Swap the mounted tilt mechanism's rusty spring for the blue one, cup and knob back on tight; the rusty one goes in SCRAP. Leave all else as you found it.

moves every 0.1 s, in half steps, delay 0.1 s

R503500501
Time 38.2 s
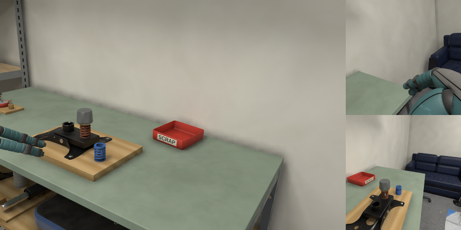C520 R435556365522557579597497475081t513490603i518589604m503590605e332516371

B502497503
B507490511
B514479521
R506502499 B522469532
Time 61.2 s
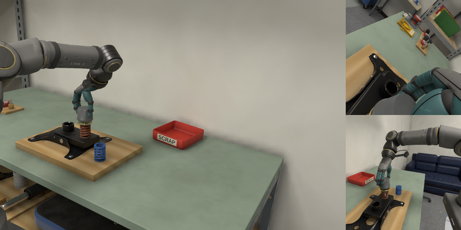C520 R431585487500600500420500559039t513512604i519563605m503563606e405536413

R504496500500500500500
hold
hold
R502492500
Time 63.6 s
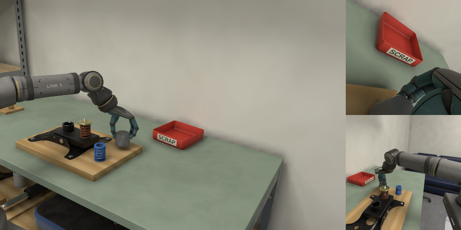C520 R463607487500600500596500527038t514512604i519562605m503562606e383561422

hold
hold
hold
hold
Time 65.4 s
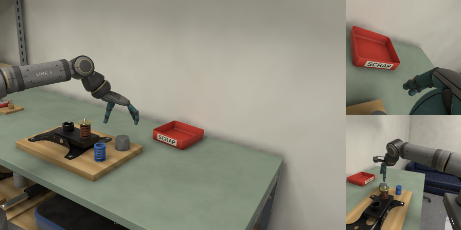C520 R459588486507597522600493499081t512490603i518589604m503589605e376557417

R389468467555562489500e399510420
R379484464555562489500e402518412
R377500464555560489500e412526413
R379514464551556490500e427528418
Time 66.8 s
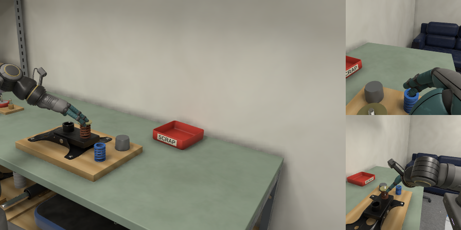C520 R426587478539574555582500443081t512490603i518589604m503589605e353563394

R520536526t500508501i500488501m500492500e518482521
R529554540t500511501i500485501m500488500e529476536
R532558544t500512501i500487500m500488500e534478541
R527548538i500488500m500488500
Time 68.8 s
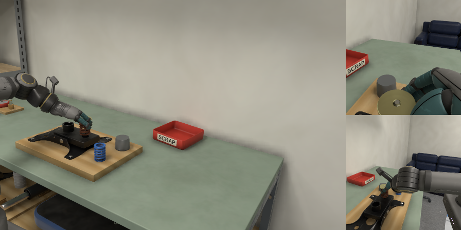C520 R432594486539574555582500443029t513516604i518556605m504557605e359558402

R502440500
R504430498t501513497i499491497m500493498
R506428496t501515497i499490497
R519434486t501517497i499489497
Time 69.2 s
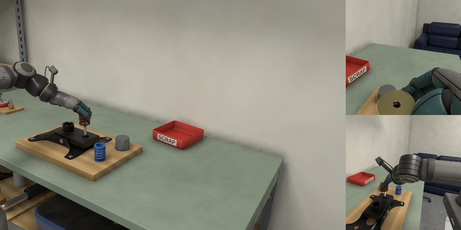C520 R432584486539574555582500443029t513514604i518556605m504557605e361554401

R540448473500502502500t502520496i499488497m500493498
R568474454498504502500t502521495m500492497
R589496438498506502500i499487496
R602514429498508502500
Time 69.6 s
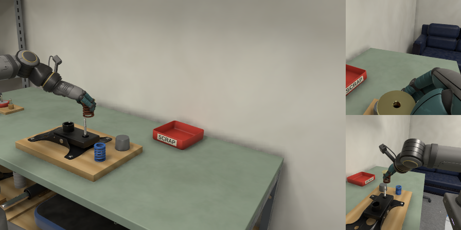C520 R440578480539575554581500442029t513515604i518556605m503557605e362550400

R606522425498508502500
R608524425498508502500e520474500
R608524425498508502500e524472504
R608528425498508500500
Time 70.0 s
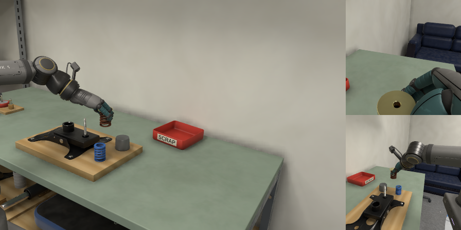C520 R456582469540576552579501438029t513515604i518556605m503557605e365546399

R604536425496508500500
R595556434
R580576443498506502500
R557600459
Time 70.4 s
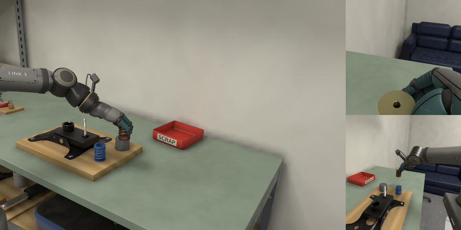C520 R471590458541577549577500436029t513515604i518556605m503557605e369544403

R536612473
R517610487
R507596493
R502572498
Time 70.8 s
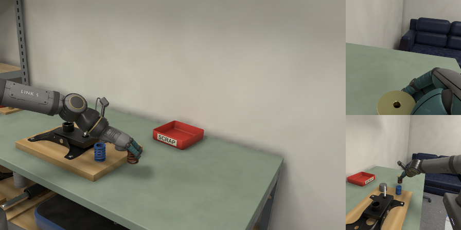C520 R476606455542577549576500435029t513515604i518556605m503557605e371549408

R502550498
R502528498
hold
hold
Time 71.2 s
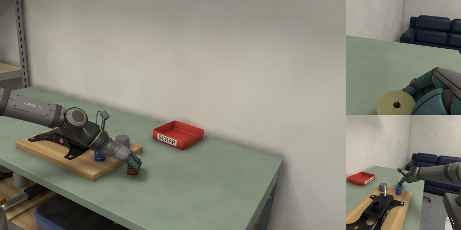C520 R476613455542577549576500435029t513515604i518556605m503557605e371552411

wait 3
Rt501510498i500493498m500496499
R502498500t500501500i500499500m500499500
Rt500499500i500501500m500501500
Rt500499500i500502500m500502500
R500498502t500499500i500502500m500503500
R500498500t500498500i500503500m500503500
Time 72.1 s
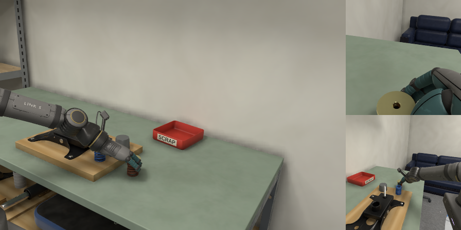C520 R476613455542577549576500435034t512512604i518558606m503559606e371552411

R495498492t501493500i500511500m500510500
R489498485t501489500i500516500m500515500
R482494475t500485500i500519500m500518500
R476488472t500484499i500519499m500519499
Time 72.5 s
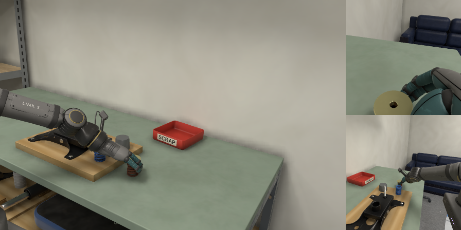C520 R474612453542577549576500435058t513502605i518573606m503573606e370551409

R475468468t500487498m500517499
R473444470t500492499i500510499
R466418475
R450410482500498500500
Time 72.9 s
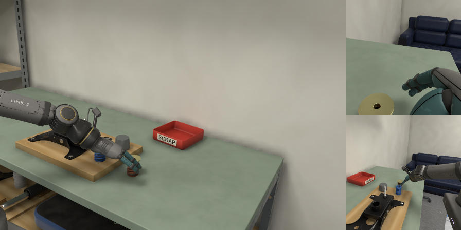C520 R469604448542577549576500435081t512489603i518589604m503589605e365548402

R426428502500494498500e455490421
R404454522502492498500
R393480539504490498500
R393492545504490498500
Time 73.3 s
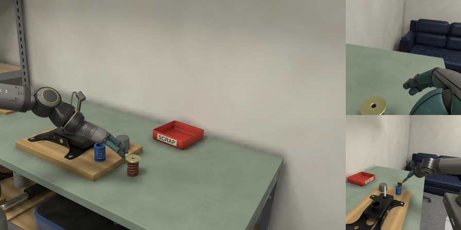C520 R456596450541576551578500438081t512489603i518589604m503590605e358548390

R409498540502490498500
R430500530502492498500
R457500520
hold
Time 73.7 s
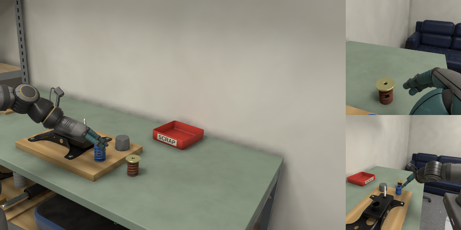C520 R443596456539574554581500441081t512489603i518589604m503590605e354551384

hold
R500500502
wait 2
R502500500
hold
R504506504t500509501i500493501m501495500
R513522515t500514501i500487501m501490500
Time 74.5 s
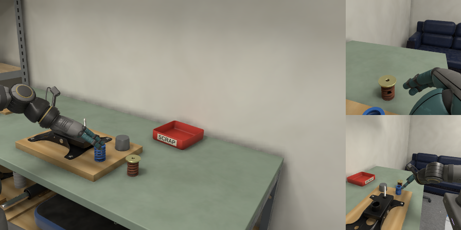C520 R442596456539574554581500442081t512489603i518589604m503590605e353552384

R522540528t500516501i500485501m500487500
R529554538t500513500i500488500m500487500
R531558540t500513500i500488500m500488500
R527546532t500514500i500489500m500488500
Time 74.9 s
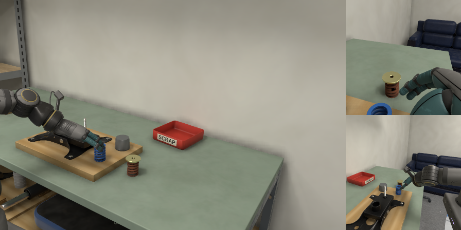C520 R445602461539574554581500442055t513507604i518572605m503575605e355554391

R520532522t500514500i500488500m500488500
R511516511i500489500m500488500
Rt500498500i500494500m500490500
Rt501504499i500497499m500501500
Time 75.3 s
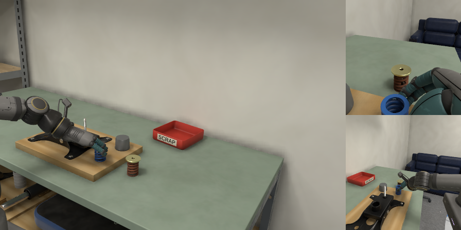C520 R448607464539574554581500442031t512517605i518562606m504561605e356556396

Rt501513497i499492498m500502499
Rt502522495i499489497m500500499
Rm500497499
Rt502520495i499485497m500494499
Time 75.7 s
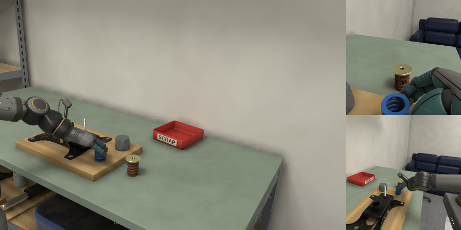C520 R448607464539574554581500442030t513519604i518561605m503562605e356556396

R504498500i499484496
R504492500
R504486500t502520494m500496499
R502478500
R502466500
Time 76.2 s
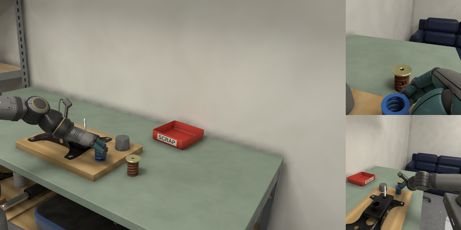C520 R448606464539574554581500442029t513519604i517561606m503560605e357555395

R502442500
R500416502
R498388504
R489376515
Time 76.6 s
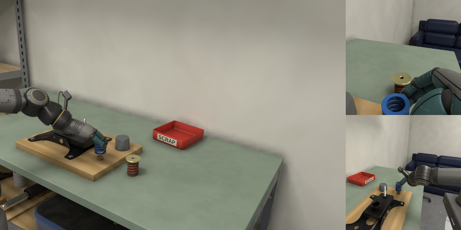C520 R448597464539575554581500442029t513519604i517561606m503560605e357551393

R469388543498500502500
R450414572496498502500
R434452596494498504500
R428482602494498504500
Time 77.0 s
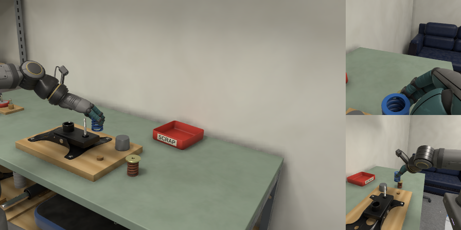C520 R443580471538576553581500442029t513519604i517561606m503560605e360548395

R435500590
R450506568496498502500
R471506541
hold
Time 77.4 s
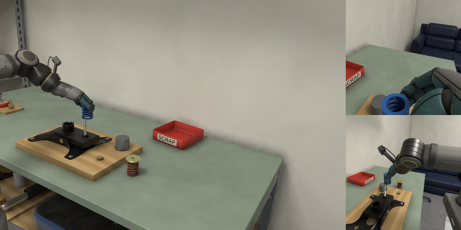C520 R433580485537578551582500442029t513519604i517561606m503560605e363552402

hold
hold
hold
R500518498504500498500
R498538496506500496500
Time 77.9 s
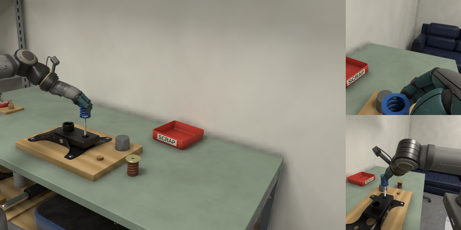C520 R432580486536578551582500443029t513519604i517561606m503560605e363552403

R498562496t501520495
R500572496
R502574498e488526503
R502566498e490524503
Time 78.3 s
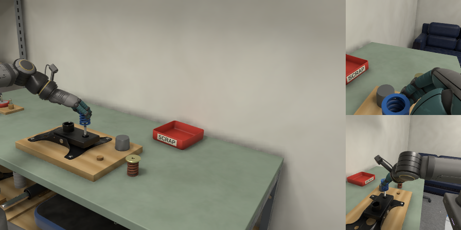C520 R431589486538576553582499443029t512519604i517561606m503560605e360557402

R502552500e496514504
R502538498
R502522498
hold
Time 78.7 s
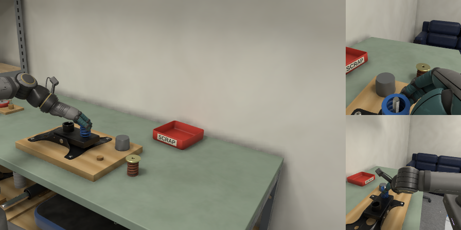C520 R431597486538576553582499443029t511519605i517561606m503560605e359559402

hold
R502502500
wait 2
Rt501510498i500492499m500498500
R502500500t500499500i500499500m500499500
Ri500501500m500501500
Rt500499500i500502500m500502500
R498492494t500499500i500502500m500503500
R493484487t500498500i500503500m500503500
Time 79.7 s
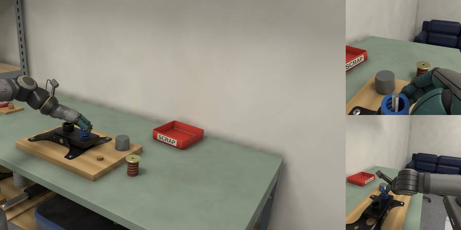C520 R431598486538576553582499443033t513516605i518563606m503562605e359559402

R486468475t500491500i500507500m500508500
R479456468t500487499i500512499m500513500
R479452468t500484499i500515499m500517500
R482458471t500483499i500517499m500519500
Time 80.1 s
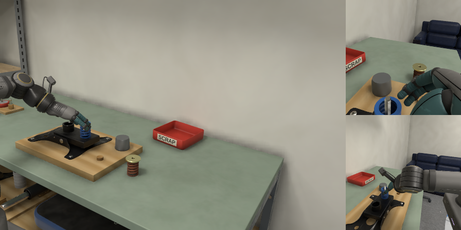C520 R429593482538576553582499443052t513507605i518572606m503572605e357556397

R488472481t500484499i500515499m500515500
Ri500509499
hold
hold
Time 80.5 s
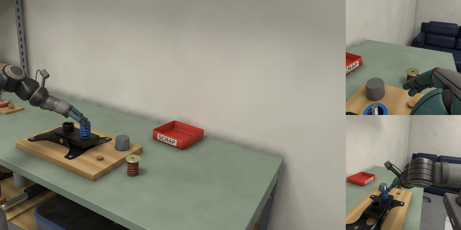C520 R426589479538576553582499443081t512490603i518589604m503589605e357555395

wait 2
Ri499500500m500489500
Ri497500500m501466492
Ri496500499m501452473
Rm502460459
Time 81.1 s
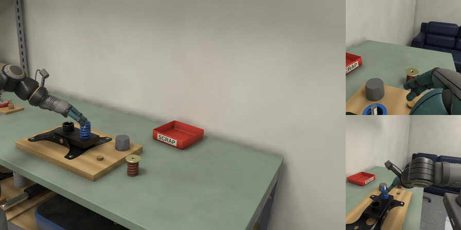C520 R426589479538576553582499443072t512489603i515589604m504557598e357555395

Ri497500500m501479465
Rm501494481
Ri499503499
Rm500500498
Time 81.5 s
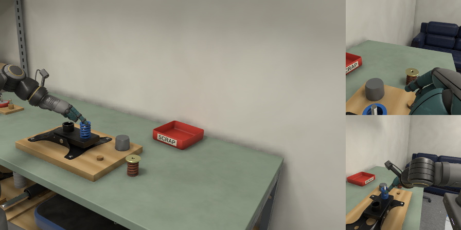C520 R426589479538576553582499443061t512489603i513589604m505536563e357555395

R508500497498498500500t500504501i500496501
R519500492494488500500t500509501i500491500
R537500485486476501500t500511496i500489496
R556498477478462504500t500513490i500488489
R572500470472452504500t501511492i500493495
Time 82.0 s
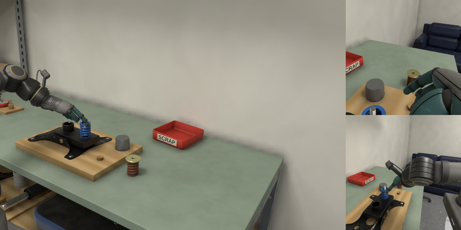C520 R429589478534578553586497449045t512499603i513578603m505537562e358551393

R579500465468446507500t500507500i500495500m500500499
R583502463466442507500t500500499i500499497m500499500
R583504463466442507500t500501498i501499499
R585504465466442505500t500507496i501494498m500500498
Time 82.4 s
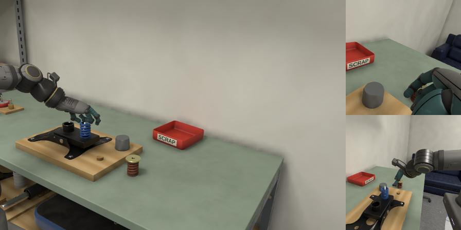C520 R440589472517587546597494476034t513507598i513571597m505536562e367537389

R585504465466442505500t500500496i500500497m500501500
R587506463464442505500t500500501i500498499
R595514460460444505500t500495500i499504499m500500501
R603524457458452503500t499500500i500500499
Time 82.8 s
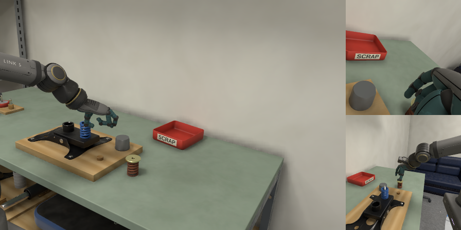C520 R453591466502595531600496508032t513508595i513569595m505537562e384524386

R609538455458464500500t500507498i500494498m500500498
R605544455459478495500t500500497i500501498m500500501
R587544463465488493500t500502500i500498500m500499500
R564538471473496494500t500496499i500504500m500500501
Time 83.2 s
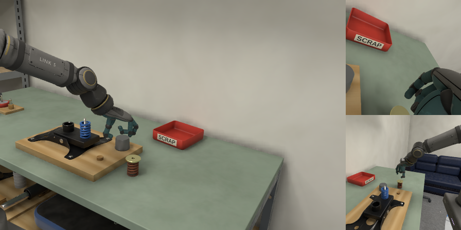C520 R469596459498600509596500528029t513511593i513568594m505537562e398522391

R539524483
Ri500503499
R508504497498500498500t500499499
hold
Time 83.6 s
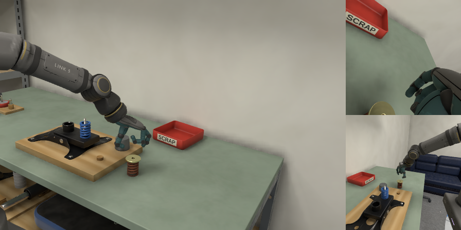C520 R475600455500600500596500529033t513508593i513571593m505537562e399523395

hold
R502514500
R502528502
R502542502
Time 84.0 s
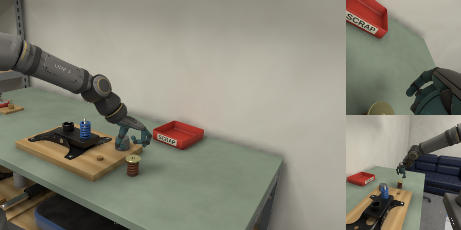C520 R475601455500600500596500529034t513508592i513571593m505537562e399524396

R502548502
R502546500
R502540500
R502528500
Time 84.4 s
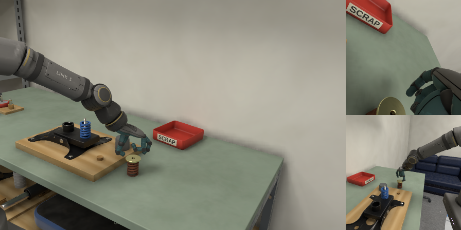C520 R475608456500600500596500529034t513508592i513571593m505537562e399526400

hold
R500508500
hold
hold
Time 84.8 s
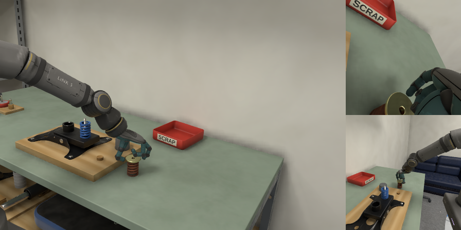C520 R475611456500600500596500529034t513508592i513571593m505537562e399527401

R502500500
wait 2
R502502500t500506498i500494498
Rt501511498i501489498
Rt501511498i501489499
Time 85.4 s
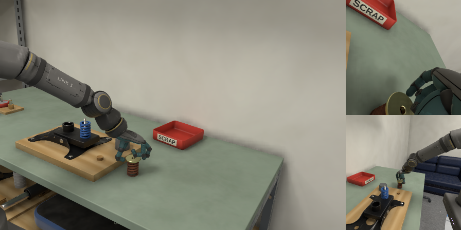C520 R475611456500600500596500529030t513510592i513568592m505537562e399527401

R502502500t500502500i500499500
Rt500502499i500498499
Rt500504499i501496498m500500497
Ri501495498
R500500500t500506499i501495499
